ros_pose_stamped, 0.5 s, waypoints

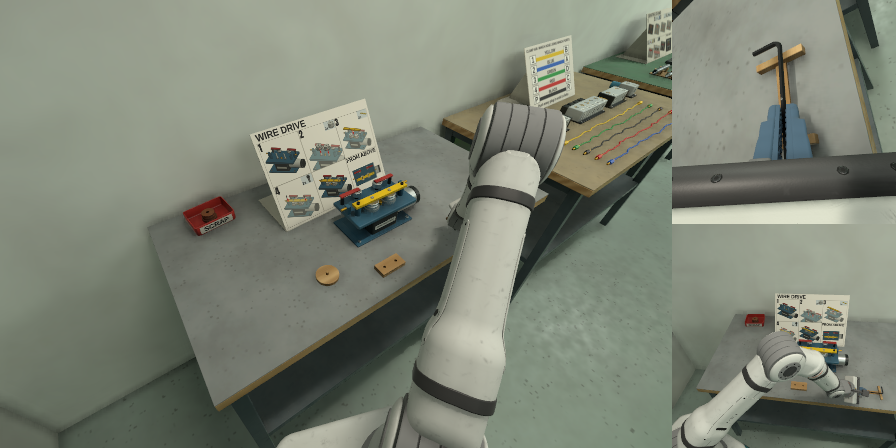R 607 -435 41, 57 -55 -61, -82 -27 -51, 4. Base. Camera 4 130 696, 70 -18 -69, -24 -97 0
pose: {position: {x: 0.6070, y: -0.4351, z: 0.0411}, orientation: {x: 0.666, y: -0.602, z: 0.440, w: 0.015}}
gripper: {position: 0.0038}
base: {forward: 0.0000, left: 0.0000, turn_left: 0.000}

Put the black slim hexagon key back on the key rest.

pose: {position: {x: 0.6075, y: -0.4350, z: 0.0252}, orientation: {x: 0.686, y: -0.583, z: 0.436, w: 0.025}}
gripper: {position: 0.0000}
